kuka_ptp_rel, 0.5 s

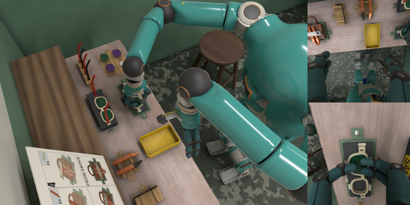R joints 106 55 -70 88 89 -91 46, 570 -152 17, -1 -1 -100, 99 17 -1, 7, tips 0 -13 129, 12 12 130, -12 12 130. L joints 144 62 -85 94 -62 98 -26, 493 116 243, 0 0 -100, 0 -100 0, 126, tips 0 75 145, 12 -74 147, -12 -74 147. Torso joints 359. Base. Camera 677 396 934, -16 -49 -86, -95 31 0

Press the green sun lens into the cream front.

R: PTP_REL {A1 -0.90, A2 -0.68, A3 -0.40, A4 -0.82, A5 -0.58, A6 0.45, A7 -0.37}
R: GRIP(9.0)
R: SET_thumb({thumb_x 0.0, thumb_y -0.9, thumb_z 0.2})
R: SET_index({index_x 0.0, index_y 1.3, index_z 0.5})
R: SET_middle({middle_x 0.0, middle_y 1.1, middle_z 0.3})
L: PTP_REL {A1 -0.06, A2 -0.16, A3 -0.04, A4 -0.32, A5 -0.04, A6 0.05, A7 -0.18}
